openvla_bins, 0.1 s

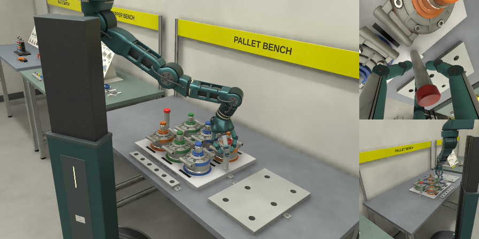R 194 132 1352, 19 94 29, 83 0 -55, 32, tips 0 -25 153, 21 12 152, -21 12 152. Base. Camera 764, 2 -91 -41

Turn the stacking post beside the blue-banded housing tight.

128 128 129 130 93 112 55 128 128 128 128 128 128 128 128 128 128 128 128
